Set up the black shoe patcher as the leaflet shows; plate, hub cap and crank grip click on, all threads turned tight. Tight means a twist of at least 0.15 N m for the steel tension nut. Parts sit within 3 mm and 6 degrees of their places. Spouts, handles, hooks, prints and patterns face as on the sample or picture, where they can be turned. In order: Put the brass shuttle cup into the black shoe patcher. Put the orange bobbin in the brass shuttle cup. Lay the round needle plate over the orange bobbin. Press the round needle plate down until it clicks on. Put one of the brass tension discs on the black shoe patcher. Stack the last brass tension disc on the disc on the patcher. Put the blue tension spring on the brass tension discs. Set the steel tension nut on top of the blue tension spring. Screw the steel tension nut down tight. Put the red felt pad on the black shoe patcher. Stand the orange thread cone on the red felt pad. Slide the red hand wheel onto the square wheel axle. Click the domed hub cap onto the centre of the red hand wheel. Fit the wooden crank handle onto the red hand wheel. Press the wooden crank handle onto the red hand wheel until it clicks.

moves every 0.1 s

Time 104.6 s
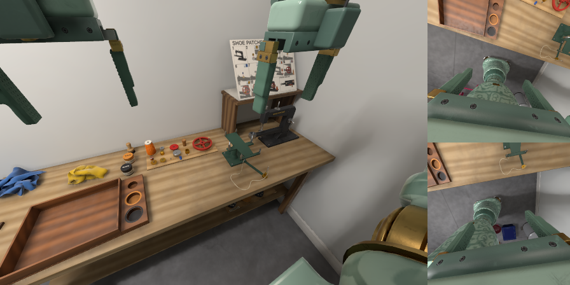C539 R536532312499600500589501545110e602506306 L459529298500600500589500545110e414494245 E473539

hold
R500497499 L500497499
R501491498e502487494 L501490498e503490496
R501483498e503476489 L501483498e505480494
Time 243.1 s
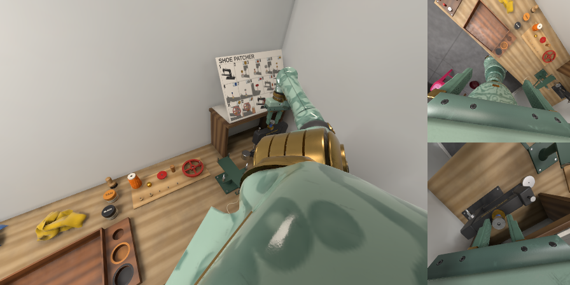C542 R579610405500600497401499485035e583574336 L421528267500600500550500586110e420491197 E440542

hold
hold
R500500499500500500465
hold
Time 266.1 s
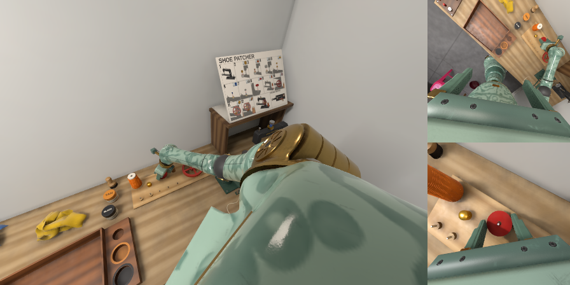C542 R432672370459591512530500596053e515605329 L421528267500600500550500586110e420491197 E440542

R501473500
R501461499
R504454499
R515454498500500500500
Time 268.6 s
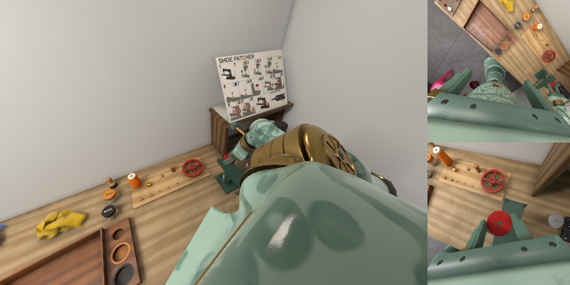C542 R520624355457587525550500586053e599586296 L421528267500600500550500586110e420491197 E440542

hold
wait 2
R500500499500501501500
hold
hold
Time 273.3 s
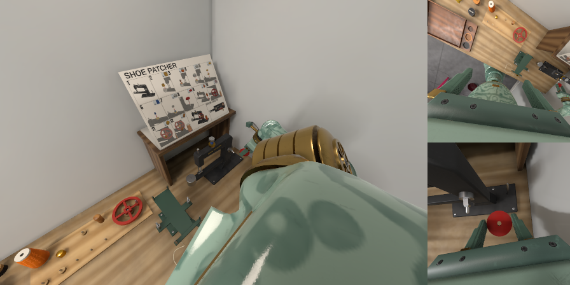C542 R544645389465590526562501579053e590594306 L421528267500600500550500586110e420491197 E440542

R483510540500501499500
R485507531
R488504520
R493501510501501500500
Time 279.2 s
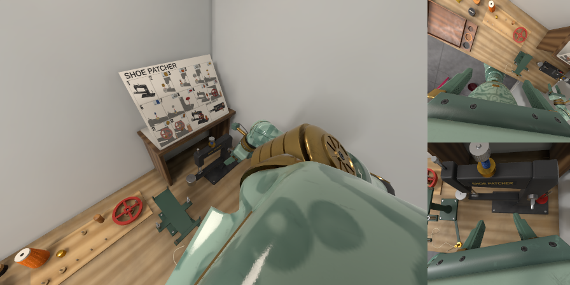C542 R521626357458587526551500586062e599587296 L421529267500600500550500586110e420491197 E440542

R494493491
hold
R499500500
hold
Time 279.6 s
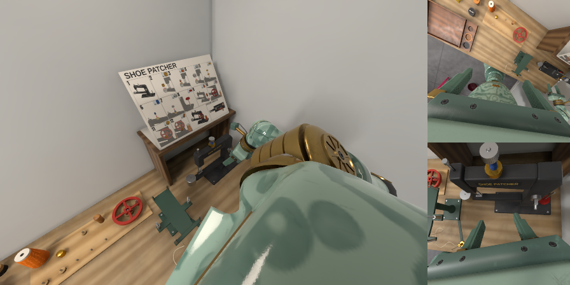C542 R520625356457587525550500586062e599586296 L421529267500600500550500586110e420491197 E440542

hold
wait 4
B501503502
B505511507
B509523514
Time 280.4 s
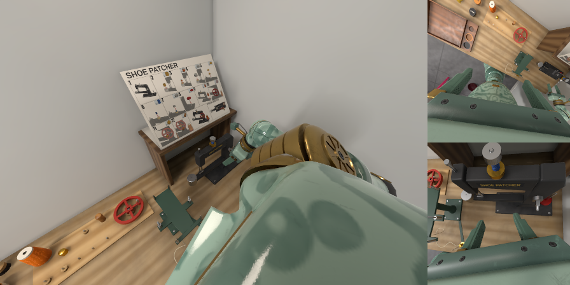C543 R520625356456586525550501586062e598586295 L420528267500600499550501586110e419491196 E440542

B514534521
B517544527
B520551531
B522555534
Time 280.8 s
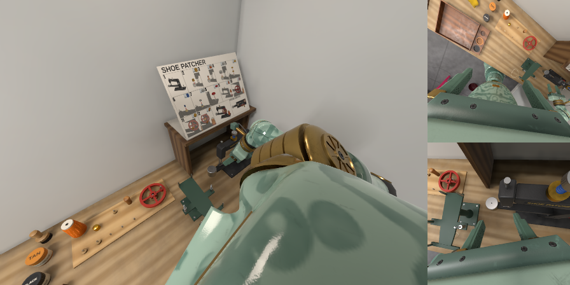C543 R520625356457587525550500586062e599586295 L420529267500600499550500586110e420491196 E440542

B522557536
B521556535
B520552532
B518546529
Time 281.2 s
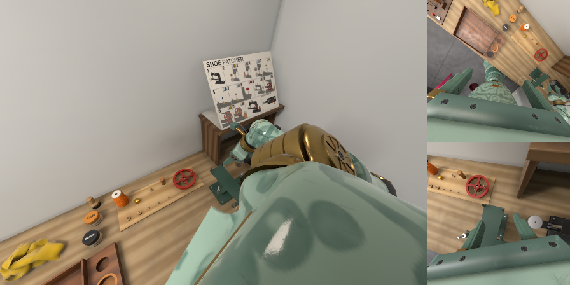C542 R520624356457587525550500586062e600586296 L421529267500600500550500586110e421491197 E440542

B515538524
B511528517
B507516510
hold
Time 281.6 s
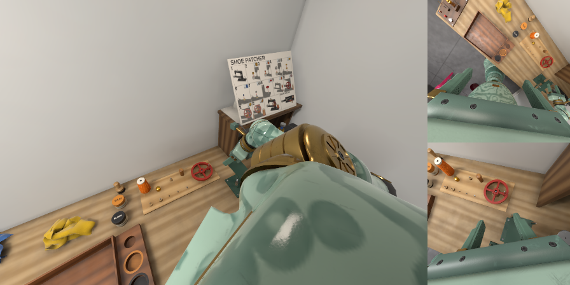C542 R521624356457587525550500586062e600586296 L421529267500600500550500586110e421491197 E440542

hold
hold
hold
hold
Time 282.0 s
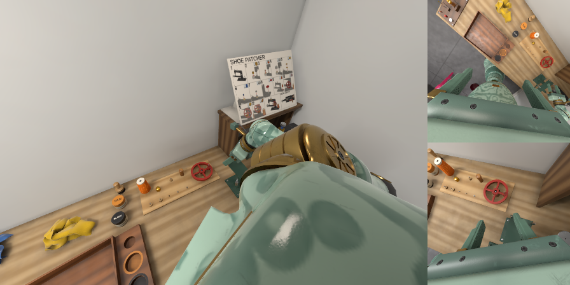C543 R520625356457587525550500586062e599586296 L421529267500600500550500586110e420491196 E440542

hold
hold
R489501500500501500494
R475503498500503500500
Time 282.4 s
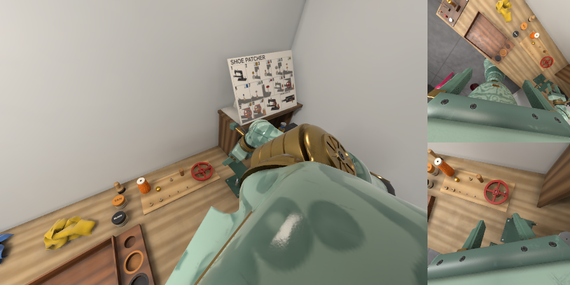C542 R518625356457587525551500586056e598587297 L420528267500600500550500586110e420491197 E440542

R462504497499504499500
R454505496499505499500e476511542
R450506496498505499500e468512545
R449506496498505499500e462511545
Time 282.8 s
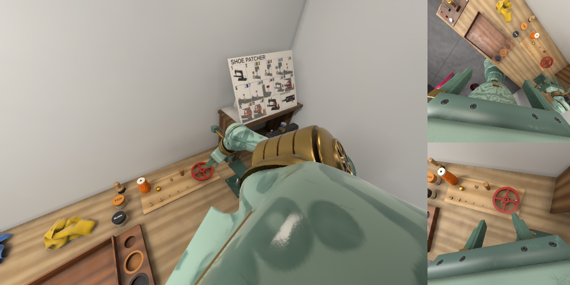C543 R499627355460588527557501582056e588592314 L421529267500600500550500586110e420491197 E440542

R449505496499506499500e458510543
R449505495499506500500e452513535
R449505496499505500500e447518525
R449505496498505500500e443522514
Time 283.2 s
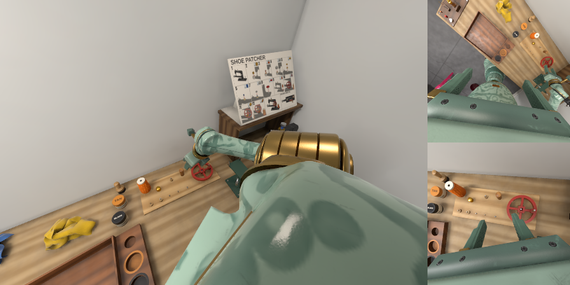C542 R477630353464588530565500576056e567598330 L421529267500600500550500586110e420491197 E440542

R448506495498505500500e440524505
R448506494499505499500e439522498
R448505494499505499500
R447505494499505500500
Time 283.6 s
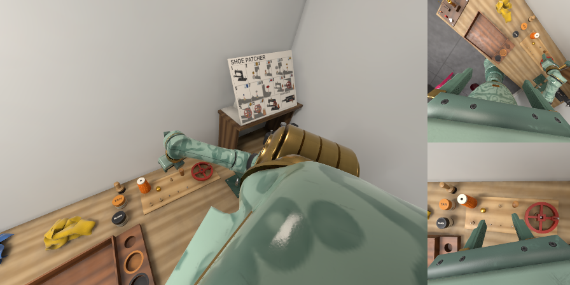C542 R455633352469589532571500570056e540607331 L421529267500600500550500586110e420491197 E440542

R447505494498505500500
R448505494498505500500
R448506494499505500500
R450509494499505499500
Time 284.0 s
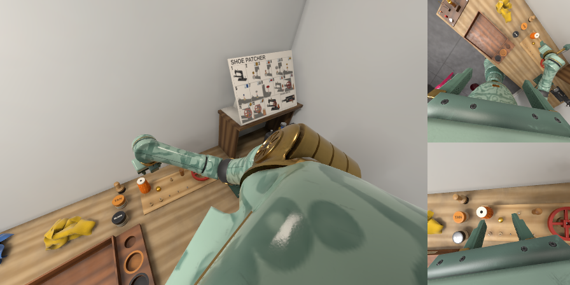C542 R432635351472590534577500564056e516608326 L421529267500600500550500586110e420491197 E440542

R456517494499504499500
R465526495499503500500
R480527496
R492523497
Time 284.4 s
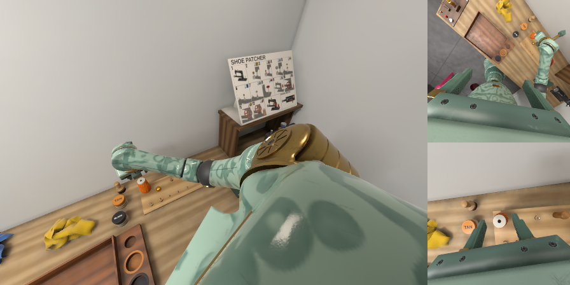C542 R417645350476591534581499559056e502605322 L421529267500600500550500586110e421491197 E440542

R498514498
hold
hold
hold
hold
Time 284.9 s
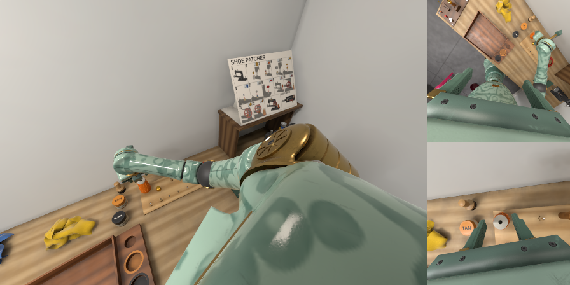C542 R416649349475591534580500560056e502605321 L421529267500600500550500586110e420491197 E440542

R501500499500501500500
hold
R500499499500500500500
hold
hold
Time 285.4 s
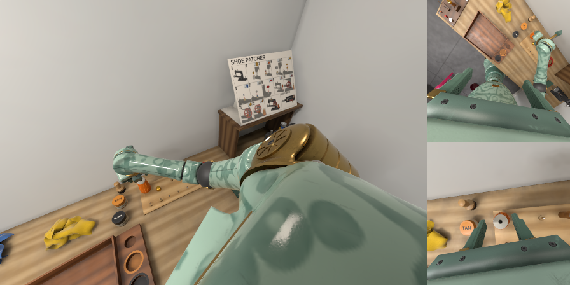C542 R416648349475591534581500559056e502605321 L421529267500600500550500586110e420491197 E440542

R500508500
R500516500
R500518500
R500517500
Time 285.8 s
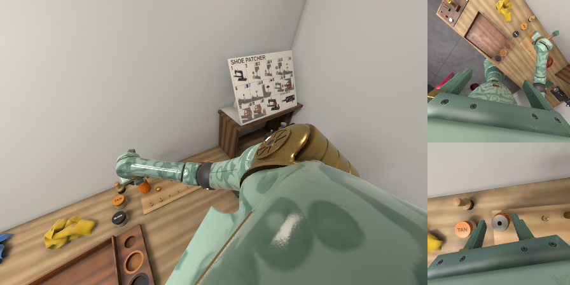C542 R416655349475591534581500559056e502606320 L421529267500600500550500586110e420491197 E440542

R501516500
R501514500
R500507500
hold
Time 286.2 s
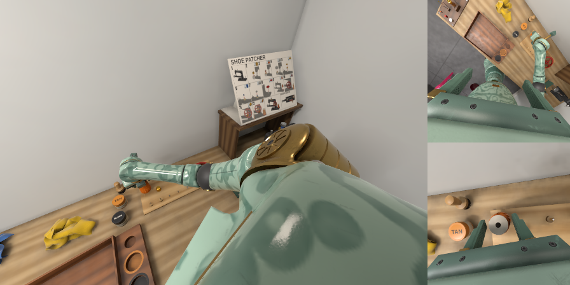C542 R416660349475591534581500559056e501606320 L421529267500600500550500586110e420491197 E440542

hold
R501500500500500500476
R501500500
hold
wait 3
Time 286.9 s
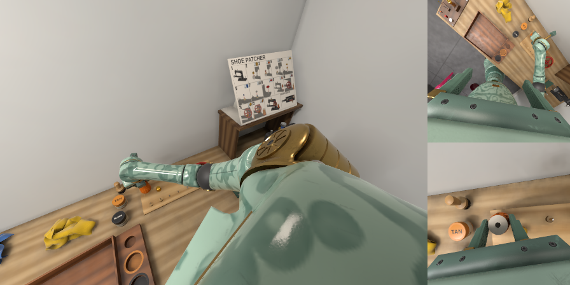C542 R416660349475591534581500559044e501606320 L421529267500600500550500586110e420491197 E440542

R500488500
R501476500
R507466499500498500500e508499508
R515460498500496500500e514500511
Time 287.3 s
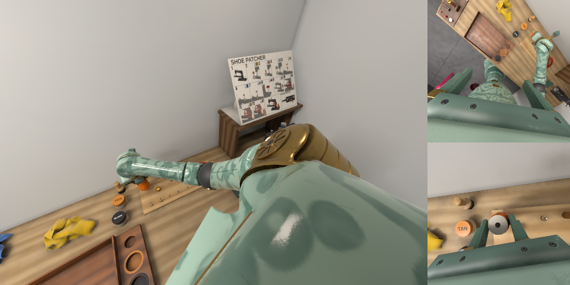C542 R418651349474591534580500560044e503606321 L421529267500600500550500586110e420491197 E440542

R523459498500495500500
R529461497500493500500
R532462497500492500500
R532463497500492499500
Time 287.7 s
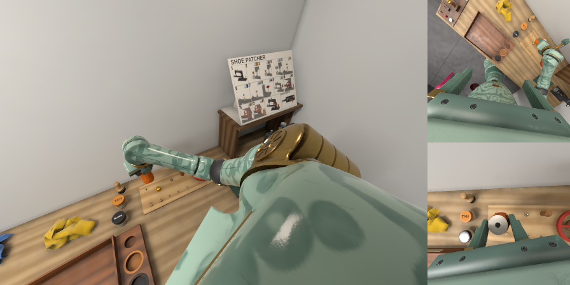C542 R429633348470590531573501568044e514607326 L421529267500600500550500586110e420491197 E440542

R532463497500492499500
R532463497500493499500
R531465497500493500500e519492515
R528469497500493500500
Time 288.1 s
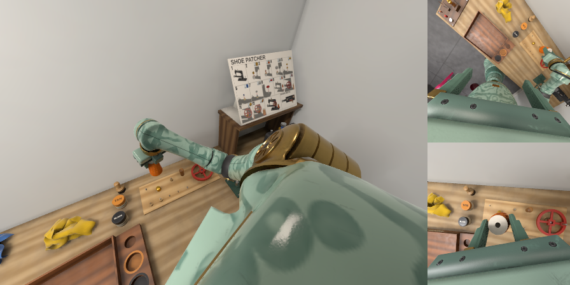C542 R441619346468590528566500575044e522606331 L421529267500600500550500586110e420491197 E440542

R521476498500495499500
R513484498500497499500
R506492499
hold
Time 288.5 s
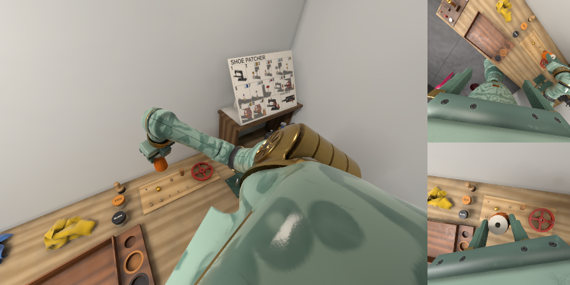C542 R449610346466590526561500579044e527602336 L420529267500600500550500586110e420491197 E440542

R501499500
hold
hold
B498498499
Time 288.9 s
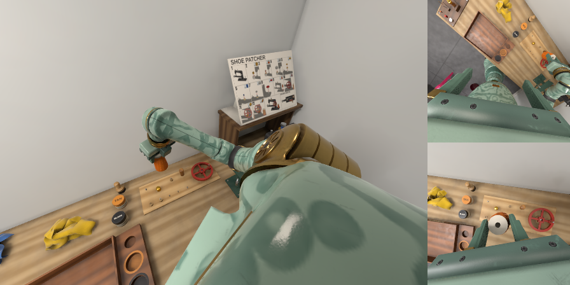C542 R449610346466591526561500579044e527602336 L420529267500600500550500586110e420491197 E440542

B494494497
B490490494
B486487491
B482483489
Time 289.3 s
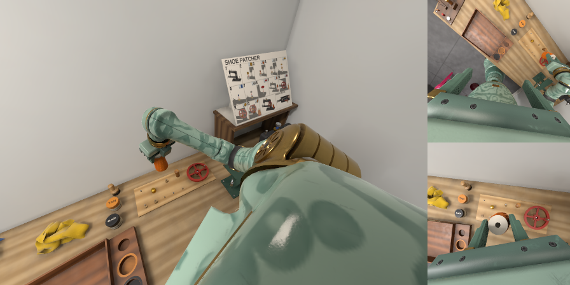C542 R449610346466591526561500579044e527602336 L421529267500600500550500586110e420491197 E440542

B478479487
B475476485
B472474484
B470472482
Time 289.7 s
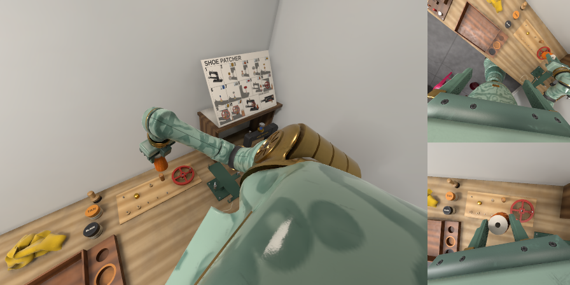C543 R449610346466591526561500579044e527602336 L421529267500600500550500586110e420491197 E440542

B468470481
B466469480
R501500500 B465468480
B465467479
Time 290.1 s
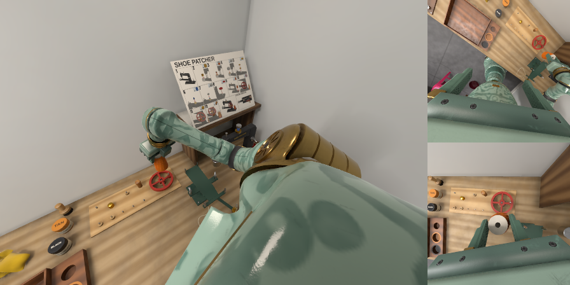C542 R449610346466591526561500579044e527602336 L421529267500600500550500586110e420491197 E440542

B465467479
B466468480
B467469481
B469471482
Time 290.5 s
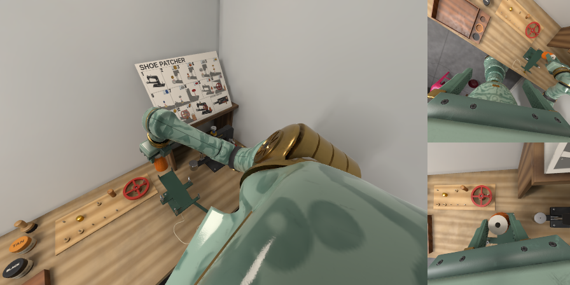C543 R449610346466591526561500579044e527602336 L421529267500600500550500586110e420491196 E440542

B471473483
B474475484
B477478486
B480482488
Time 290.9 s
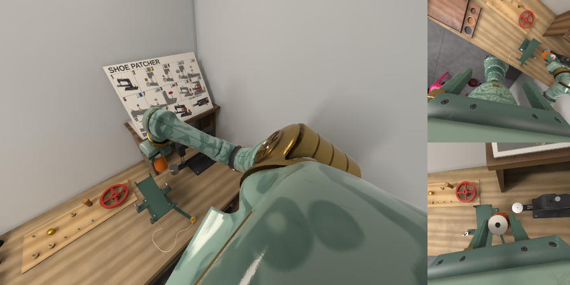C543 R449610346466590526561500579044e527602336 L420529267500600500550500586110e420491196 E440542

B484485490
B488488493
B492492496
B496496498
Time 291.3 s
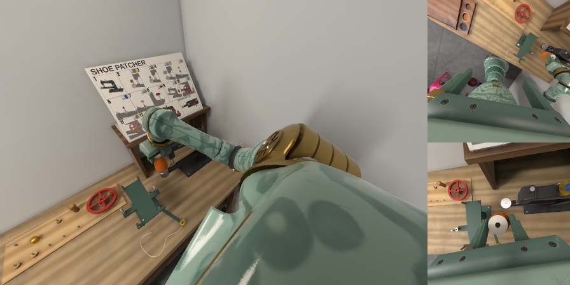C543 R449610346466590526561500579044e526602336 L420529267500600500550500586110e420491196 E440542

hold
hold
hold
hold
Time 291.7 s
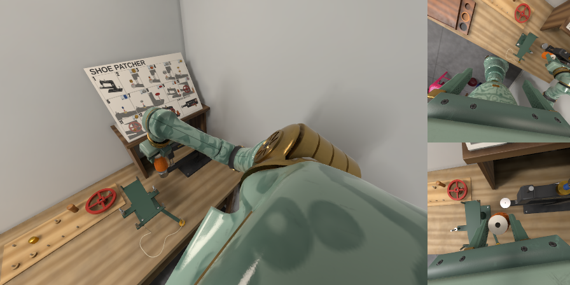C542 R449610346466591526561500579044e527602336 L421529267500600500550500586110e420491197 E440542

R512500505
R525501510
R536502515e538500500
R545503519e546501495
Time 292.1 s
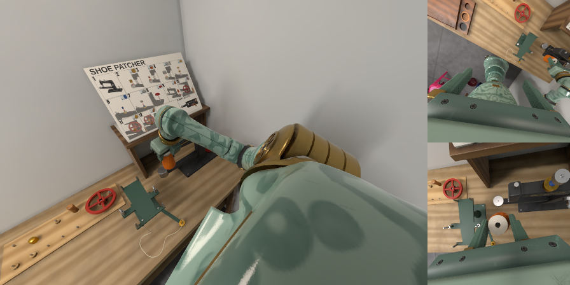C542 R459611350466590526561500580044e537602336 L420529267500600500550500586110e420491197 E440542

R549503521500501500500e549501491
R550503521e546501486
R549504522e541503481
R549504523e534505477
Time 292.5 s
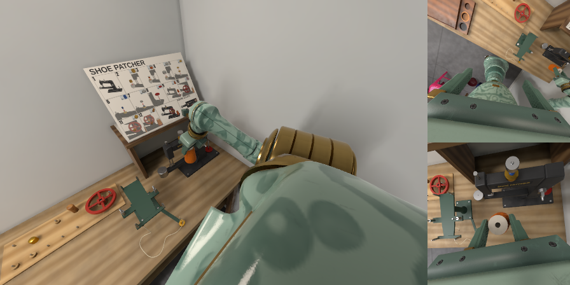C542 R480612359465590525561501579044e557603330 L420529267500600500550500586110e420491197 E440542

R547507527500501500500e525508475
R543510531e515509477
R535514537e503509484
R528518541e492509492
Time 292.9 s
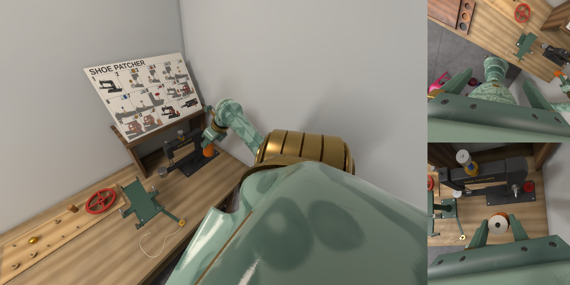C542 R498616373465590525561502579044e564606321 L420529267500600500550500586110e420491197 E440542

R519521545500501500500e484508500
R511522547e479504507
R507523547500501500500e477500512
R503524547e477497517
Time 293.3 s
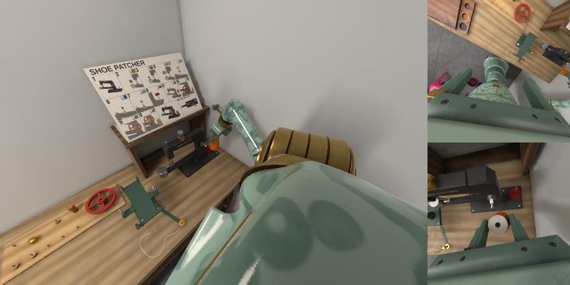C542 R505624390465591524561503579044e557608323 L420529267500600500550500586110e420491197 E440542

R496522547e475493522
R490518544
R488512534
R488507523
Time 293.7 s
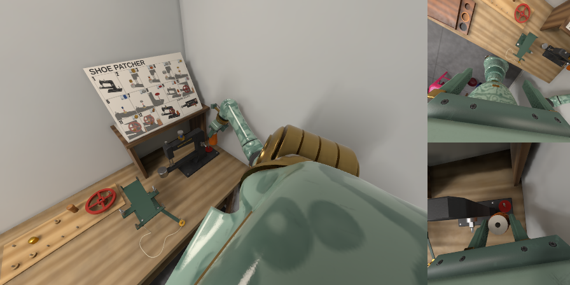C543 R502634411466591524562503579044e547603333 L421529267500600500550500586110e420491196 E440542

R492502511
R496500503
hold
hold
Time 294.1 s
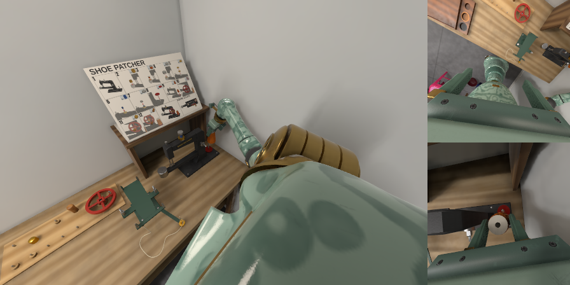C542 R500635415466591525562502578044e544602335 L420529267500600500550500586110e420491197 E440542

hold
hold
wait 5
R497501504
R493503509500499501500
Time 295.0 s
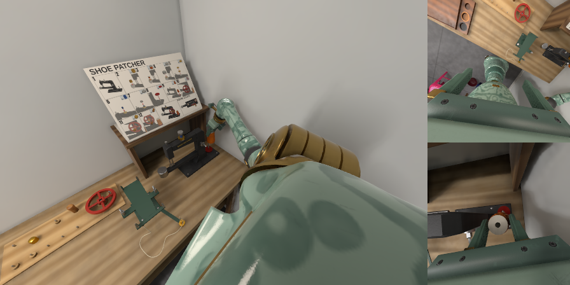C542 R499635416465591524562503579044e543602336 L421529267500600500550500586110e420491197 E440542

R492503511
R492503511
R493504509501499500500
R495505507
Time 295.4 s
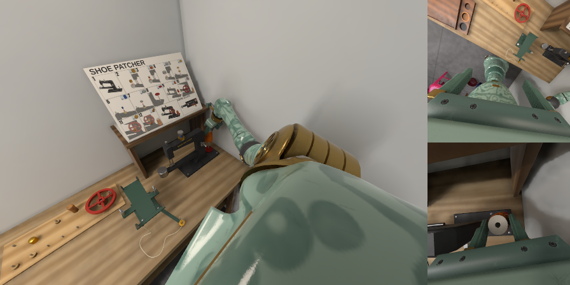C542 R496637421464590524560503580044e539598339 L421529267500600500550500586110e420491197 E440542

R497507504
R499510501
R500516499
R501522499
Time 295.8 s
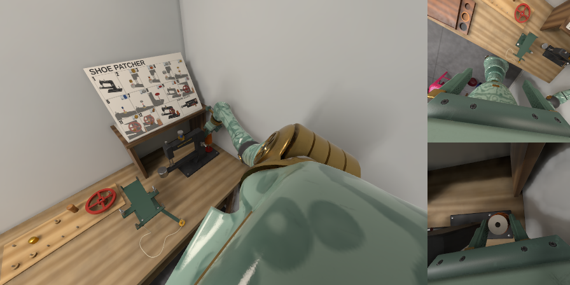C542 R495643421464590524560503580044e538598339 L420529267500600500550500586110e420491197 E440542

R501525499
R500525499
R500522500
R500517500
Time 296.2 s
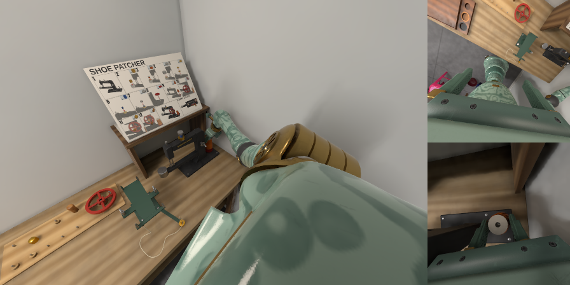C542 R495654421464590524560503580044e536599339 L421529267500600500550500586110e420491197 E440542

R500512499
R500508499
R500504500
hold
